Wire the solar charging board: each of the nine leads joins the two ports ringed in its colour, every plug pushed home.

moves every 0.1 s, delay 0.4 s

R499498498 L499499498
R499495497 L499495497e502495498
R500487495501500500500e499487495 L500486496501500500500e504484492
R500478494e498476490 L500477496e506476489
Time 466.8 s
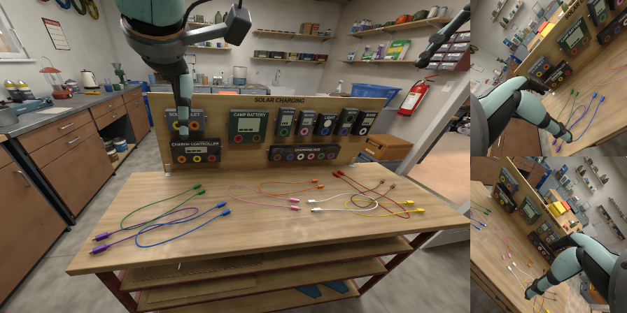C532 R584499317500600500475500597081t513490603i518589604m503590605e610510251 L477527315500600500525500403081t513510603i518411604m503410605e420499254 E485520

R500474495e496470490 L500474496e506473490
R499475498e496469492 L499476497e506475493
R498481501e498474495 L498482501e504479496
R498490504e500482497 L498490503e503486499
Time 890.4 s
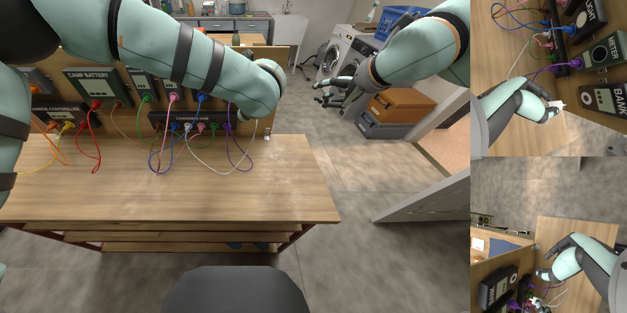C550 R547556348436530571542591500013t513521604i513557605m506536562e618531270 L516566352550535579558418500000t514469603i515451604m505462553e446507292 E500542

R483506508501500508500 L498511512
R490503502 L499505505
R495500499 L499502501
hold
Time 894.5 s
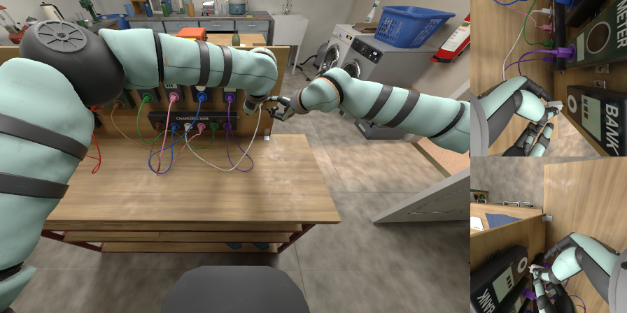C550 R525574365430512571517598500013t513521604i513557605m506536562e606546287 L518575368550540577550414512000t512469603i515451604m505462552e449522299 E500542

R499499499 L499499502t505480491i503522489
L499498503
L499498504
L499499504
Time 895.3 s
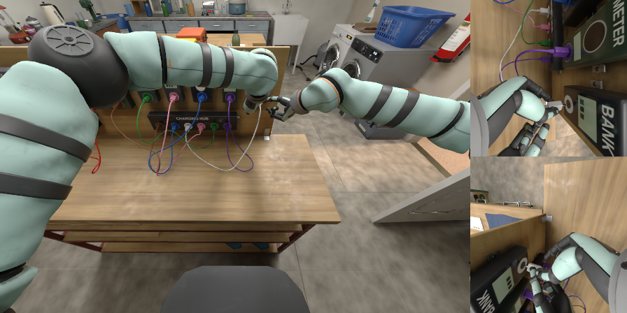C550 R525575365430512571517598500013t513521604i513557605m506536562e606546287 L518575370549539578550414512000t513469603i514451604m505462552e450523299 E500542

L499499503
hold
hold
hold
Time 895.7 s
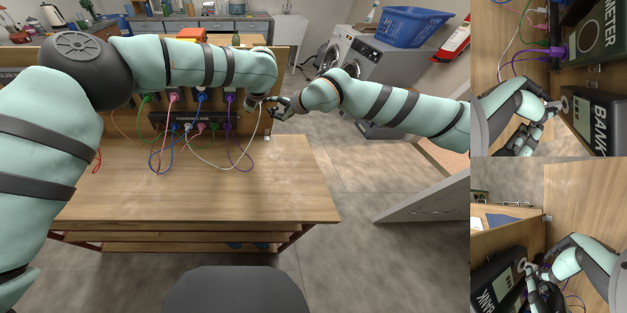C550 R525574365430512571517598500013t513521604i513557605m506536562e606546287 L518575372549539578550414512000t513469603i514451604m505462552e451525300 E500542

hold
hold
hold
R499498499
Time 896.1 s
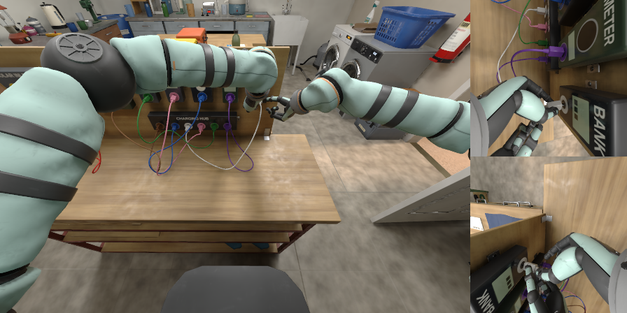C550 R525575365430512571517598500013t513521604i513557605m506536562e606546287 L518575373549539577550414512000t512469603i514451604m505462552e452525300 E500542

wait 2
R493500502i500499500
R487502505t500504500i500495500
R485502507
R486501507i500495500
R491500504t500503500i501495500
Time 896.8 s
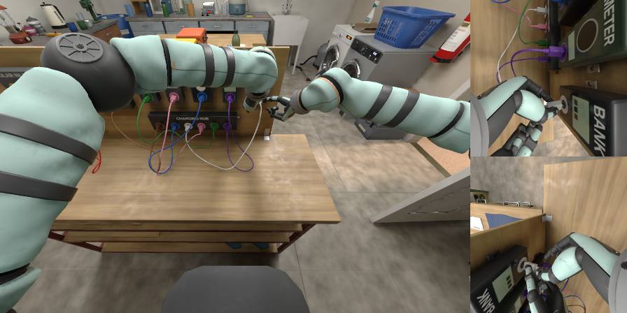C550 R525574365430512571517598500013t513521604i513557605m506536562e606546287 L518575373549539578550414512000t512469603i514451604m505462552e451525300 E500542

Rt500502501i500495500
Rt500502501i500495500
Rt500503501i500495500
Rt501505500i501494500
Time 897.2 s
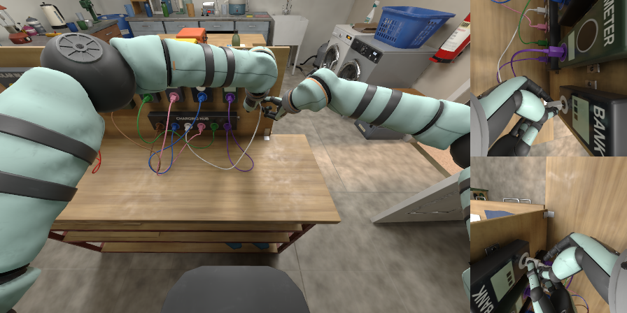C550 R520576368430512570517598500006t513526604i513553605m506536562e602547291 L518575373549539578550414512000t513469603i514451604m505462552e452525300 E500542

Rt501506500
R498498501t501503499i501496499
R498498502t501510497i502489496m500500499 L499498502t506480491i504521490
R498498504t502516494i503483493m500500497
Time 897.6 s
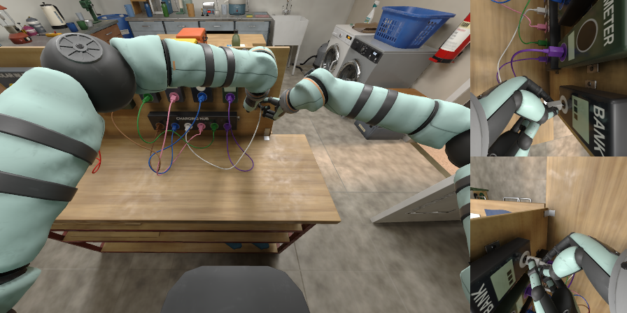C550 R519576368430512571517598500001t512528605i513547606m506536562e601548291 L518575373549539578550414512000t513469603i514451604m505462552e451525300 E500542

R498498506t502520493i503480492
R498498507m500500497 L499499503
R499498508m500500497 L499499503
R499498510 L499499503
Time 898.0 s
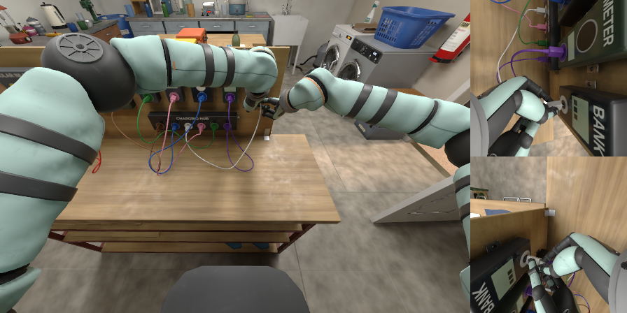C550 R519576368430512571517598500000t513530605i514545606m506536562e601548292 L518575373549539578550414512000t513469603i514451604m505462552e452525300 E500542

R499498511m500500497 L500498503
R498497512 L500498503t502480491
R498497513
Rm500500498 Lt502482492i505523489
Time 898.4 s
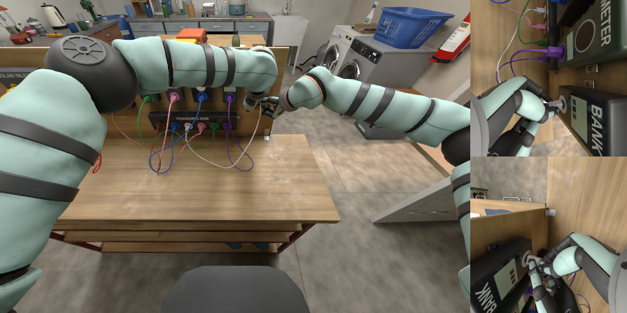C550 R519575370430513570517598500000t511530605i514544606m506536558e600548293 L518575374549539578550414511000t515469603i513451604m505462552e452526301 E500542

hold
hold
R498498506t504517494i503484493 Lt501491496i502512495
R498499501t503506498i501496498m500500503 L499500501t500499500i500500501
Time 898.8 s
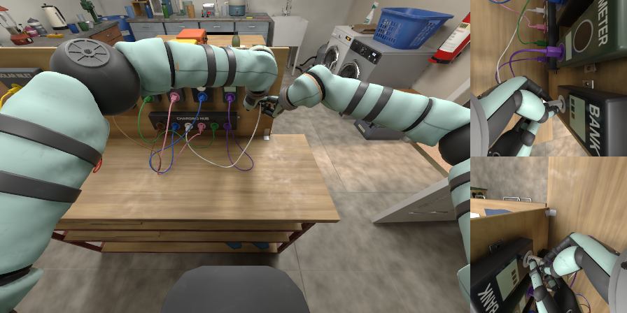C550 R519575371430513570518598499000t510531605i514544606m506536556e599548294 L518574375549539578550414511000t515468603i513450605m505462552e453526302 E500542

R498499500t502493499i499509499m499501506 Lt500501500i500499500
R500498500t501489499i499514499m499501507 L498498499t501501500i500498500
R509493499t501487500i499515499m500500502 L493491493t501502500i500499499e493489497
R518489495t501488500i499513499m500500502 L486484486t501502500i500498500
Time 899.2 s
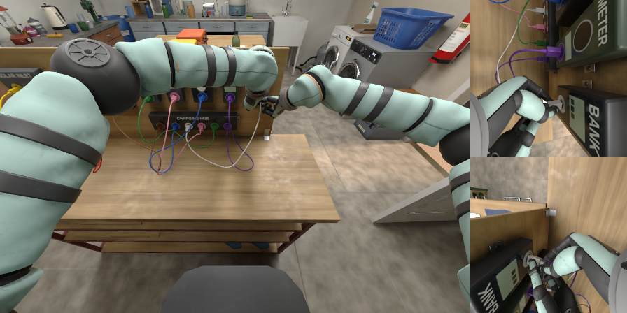C550 R519575371430513570518598500000t511531605i514544606m506536554e600548294 L518574375549539578550414511000t514469603i513449605m505462552e453526302 E500542

R523483479t502492500i500506500m500500502 L482477475t499508500i500494500m500501504
R527479465500500499500t501498500i500500501m500500502 L479471468t499508501m500500505
R530475462500500495500t500502500m500500502 L473471466t499507501i500497500m500500506
R533474464500500490500i500497500 L467475469500501501500t499504501i500499500m500500505
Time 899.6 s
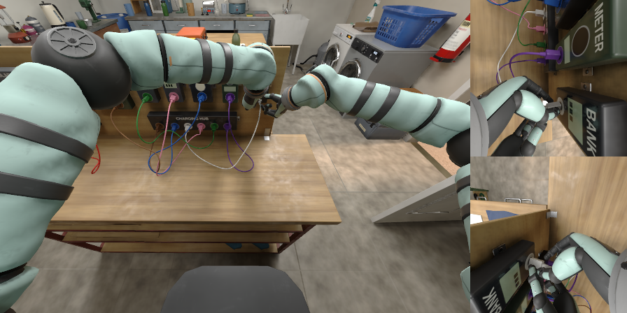C550 R522574369430512571517598500013t512522604i513558605m505537560e601547290 L516573372549539578550414512005t515471603i513446605m505462552e451523299 E500542

R536473469500500485500i500498500 L459481476500502502500m500500505e461482485
R538472473499499482500 L453487483499502503500m500501503e458488484
R539471474499500480500 L450490486499503503500m500500502e456494484
R539471474499500480500 L449491487500503504500m500500501
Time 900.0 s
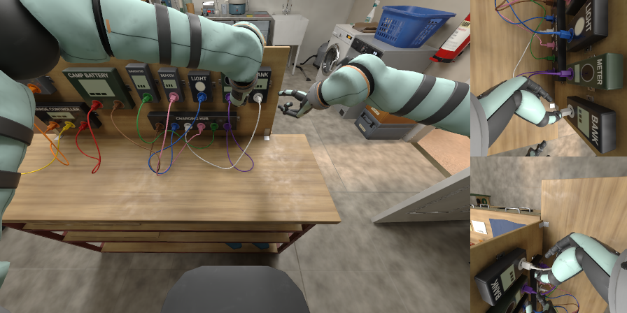C550 R537564355432517571524597500017t513518604i513560606m505537562e615538277 L505560358550538578550414510014t514479604i513441605m505463558e433509293 E500542

R539471474499500480500 L449490486500503504500
R535474476500500482500 L450491486500503503500
R521484485500500489500 L450491486500502503500
R506494495 L449491487500502504500
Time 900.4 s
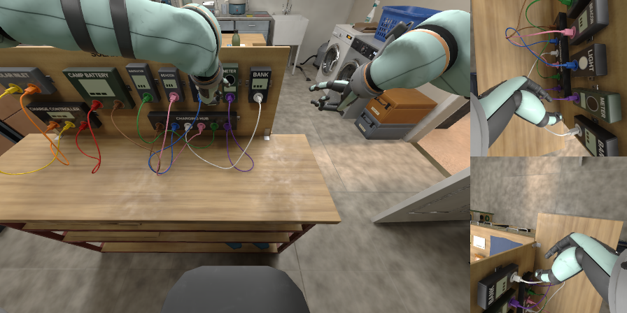C550 R555553343439535571550586500016t513519604i513559606m505537562e621528262 L484556352551540576554416508015t513480604i513441605m505463562e414505285 E500542

L449492488500503504500e463507469
L449492488500503503500e465510467
L450490486501502503500e468512466
R500498498 L451490485501502503500e471514466
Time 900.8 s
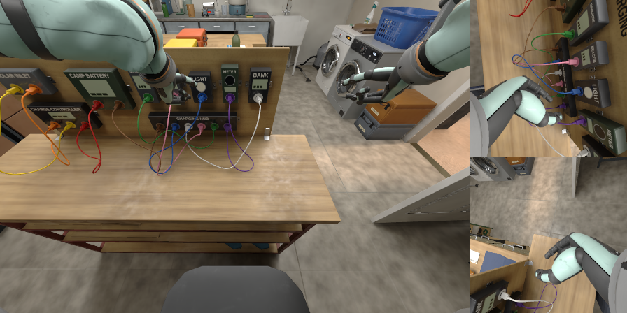C550 R565547337445545571564577501016t513519604i513559606m505537562e623524256 L466553347552542574558419505015t513480604i513441605m505463562e399506277 E500542

L452490486500503503500e475515467
L457492488500502503500
L474495493500501502500
hold
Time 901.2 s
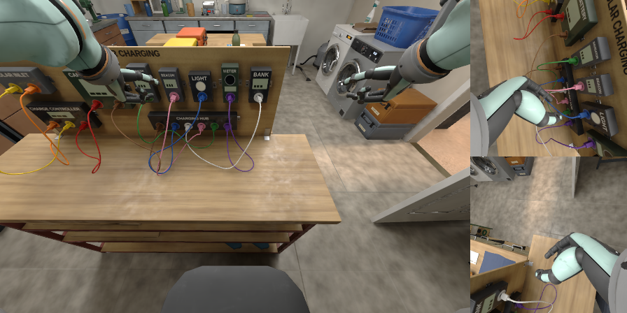C550 R565547337446545571564577500016t513519604i513559606m505537563e624524255 L441549340554544572562421501015t513480604i513441605m505463562e381512258 E500542

hold
hold
hold
hold
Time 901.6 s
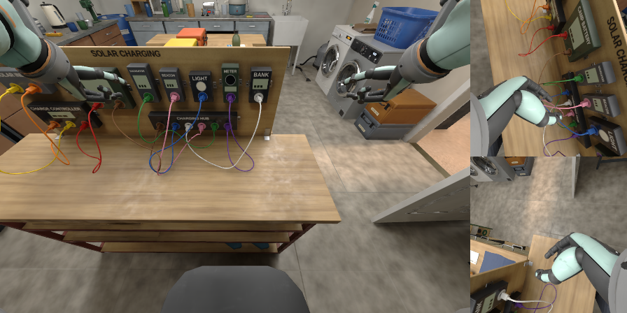C550 R565547337446545571564577500016t513519604i513559606m505537563e624524256 L429547337554545571564423500015t513480604i513441605m505463562e376516250 E500542

R500498497 L500498498
L500498498
R500498498
R500498499
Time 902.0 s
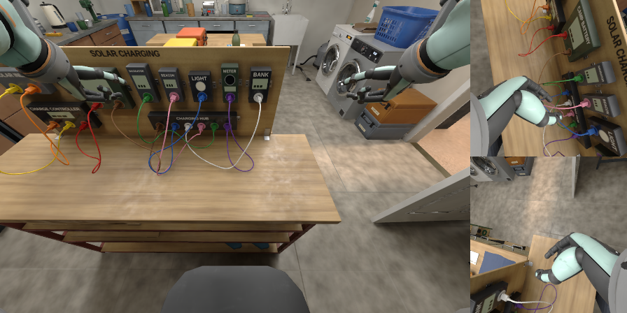C550 R565547337446545571564577500016t513519604i513559606m505537563e623524256 L430547337554545571564423500015t513480604i513441605m505463562e375516250 E500542

hold
hold
hold
hold
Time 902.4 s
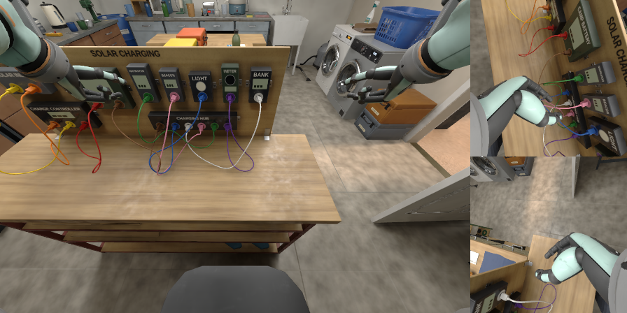C550 R565547337446545571564577500016t513519604i513559606m505537563e624524255 L430547337554545571564423500015t513480604i513441605m505463562e375516250 E500542

hold
hold
hold
hold
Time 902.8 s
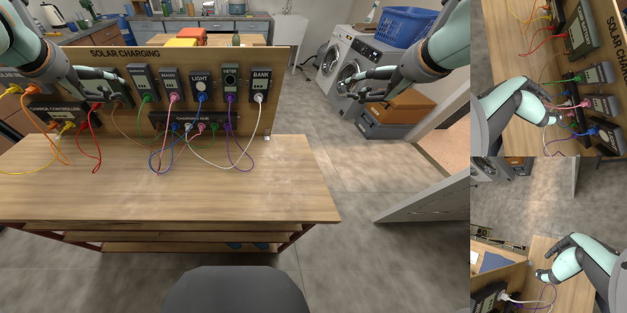C550 R565547337446545571564577500016t513519604i513559606m505537563e624524255 L430547337554545571564423500015t513480604i513441605m505463562e375516250 E500542

hold
hold
hold
hold
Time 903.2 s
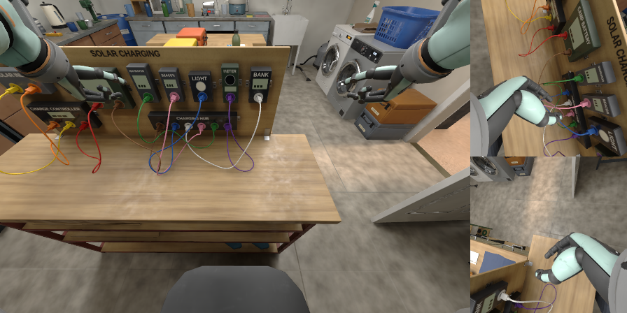C550 R565547337446545571564577500016t513519604i513559606m505537563e624524255 L430547337554545571564423500015t513480604i513441605m505463562e375516250 E500542

done
